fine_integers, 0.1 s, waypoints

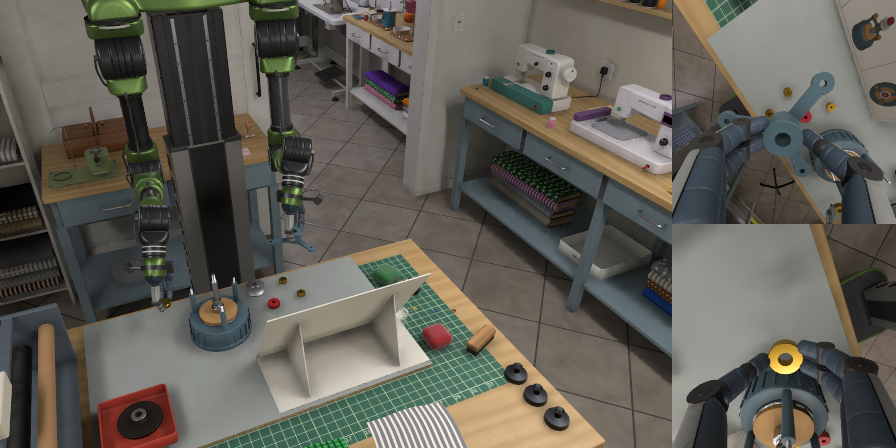R 443 -273 953, 0 0 -100, -93 38 0, 30, tips 0 -23 144, 12 23 146, -12 23 146. L 464 110 1084, -3 2 -100, 82 -58 -3, 34, tips 0 26 145, 12 -24 146, -12 -25 146. Base. Camera 1696 -336 1971, -76 35 -55, 42 91 0
44256,-27304,95255,17513,-26048,-48,2956,0,-2349,14443,1151,2285,14586,-1151,2350,14609,46403,11004,108352,-27638,-14323,306,3354,0,2601,14494,1152,-2435,14642,-1151,-2491,14612,0,0,0

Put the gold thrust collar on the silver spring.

48451,-19625,105990,17293,-26269,-244,1463,0,-1203,14095,1152,1336,14345,-1151,1315,14321,46416,10957,108416,-27648,-14277,298,1814,0,1220,14091,1151,-1459,14360,-1151,-1130,14166,3,-17,-2
